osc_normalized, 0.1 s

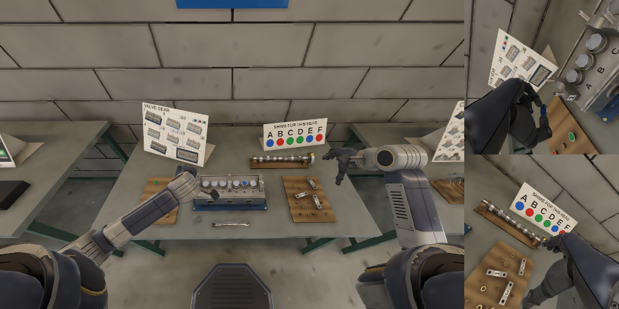R 467 -391 247, 0 0 -100, 100 0 0, 96, tips 15 -12 123, 21 106 124, 4 106 125, -13 107 122, -28 104 102. L 444 196 172, 5 45 -89, -99 13 1, 10, tips 18 -29 107, 18 -63 109, 6 -45 64, -10 -42 57, -22 -41 52. Base. Head 0 49. Camera 111 -1 743, 66 0 -75, 0 -100 0

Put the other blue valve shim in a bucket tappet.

[0.000, 0.000, 0.000, 0.000, 0.000, 0.000, -1.00, 0.000, 0.000, 0.000, 0.000, 0.000, 0.000, 0.000, 0.000, 0.000, 0.000, 0.000, 0.000, 0.000, 0.000, 0.000, 0.036, -0.058, 0.028, -0.001, 0.003, 0.034, 1.00, 0.000, 0.000, 0.000, 0.000, 0.000, 0.000, 0.000, 0.000, 0.000, 0.000, 0.000, 0.000, 0.000, 0.000, 0.000, 0.000, 0.000, 0.000, 0.000, 0.000]
